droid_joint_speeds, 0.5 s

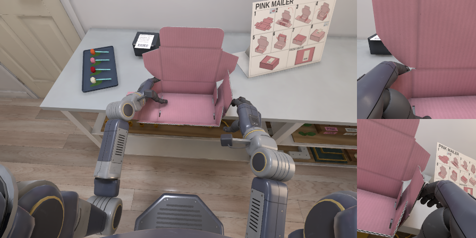R joints 29 -25 -25 134 8 -46 1, 423 -157 85, 51 25 -83, 86 -21 46, 76, tips 15 1 124, 21 93 125, 4 92 125, -12 93 122, -28 94 108. L joints 8 9 -10 96 29 -44 16, 569 93 27, 35 -61 -71, -94 -23 -27, 67, tips 15 -7 124, 21 -88 125, 4 -89 125, -12 -90 122, -27 -91 108. Torso joints 477. Base. Camera 99 3 564, 53 3 -84, 5 -100 0

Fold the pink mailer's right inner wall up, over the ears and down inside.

[0.17, -0.04, -0.99, -0.15, -1.74, -0.07, 0.75, 0.21, 0.000, 0.000, 0.000, 0.000, 0.000, 0.000, 0.000, 0.000, 0.000, 0.000, 0.000, 0.000, 0.000, 0.000, 0.000, 0.00, 0.00, 0.00, 0.00, 0.00, 0.00, 0.00, 0.26, -0.001, 0.008, 0.000, 0.003, -0.001, 0.001, 0.000, 0.000, 0.000, 0.000, 0.000, 0.000, 0.000, 0.000, 0.000, 0.000, 0.000, 0.000, 0.000]
